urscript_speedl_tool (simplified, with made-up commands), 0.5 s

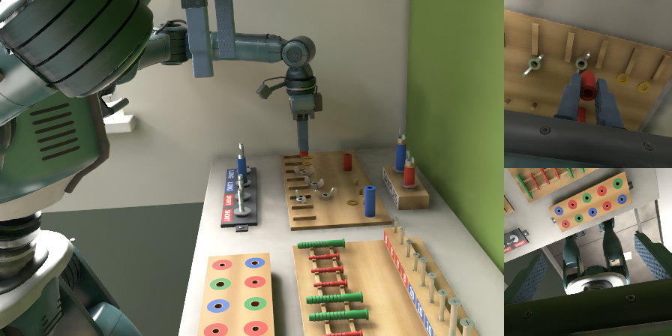R -50 104 650, 0 100 0, -18 0 -98, 110. L 88 400 1182, 1 100 1, 0 -1 100, 19. Base. Camera 1333, -3 36 93, 100 7 0

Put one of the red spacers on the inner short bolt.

right: speedl(in_tool([0.000, 0.000, 0.000, 0.00, 0.00, 0.00]), a=5)
right: rq_move(0)
left: speedl(in_tool([0.163, -0.146, -0.042, 0.00, 0.00, 0.00]), a=5)
left: rq_move(255)
set_base([0.000, 0.000, 0.000])
